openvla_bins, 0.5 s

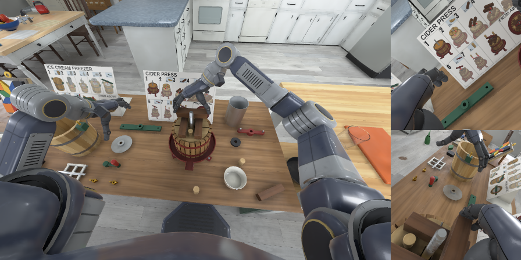R -15 -76 545, -2 74 67, -100 -7 5, 96, tips 16 -24 117, 21 117 119, 5 116 121, -13 108 121, -28 104 102. L -301 -28 519, 0 58 81, -18 80 -57, 96, tips 15 34 109, 21 -126 109, 4 -128 111, -13 -128 107, -30 -122 87. Base. Head 5 54. Camera 670, 0 -58 -81

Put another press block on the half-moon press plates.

129 132 132 128 128 128 255 131 122 125 129 141 123 127 137 125 128 129 128 128 128 129 128 128 128 128 128 128 255 128 128 128 128 128 128 128 128 128 128 128 128 128 128 128 128 128 128 128 128
